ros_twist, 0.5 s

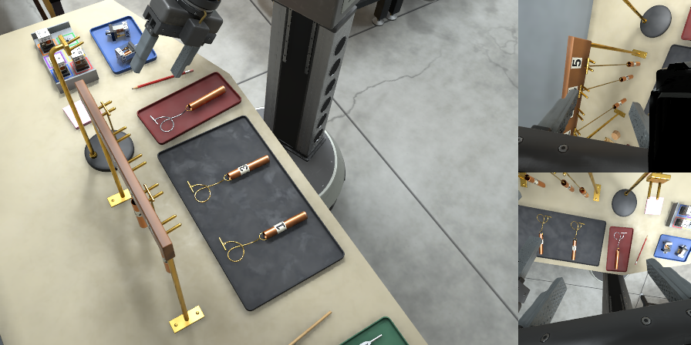R 456 -34 486, 0 0 -100, 0 -100 0, 110. L 543 65 439, 53 -22 -82, -75 32 -57, 70. Base. Camera 937 528 1080, -44 -28 -85, -59 81 4

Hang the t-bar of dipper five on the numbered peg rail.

finished: true
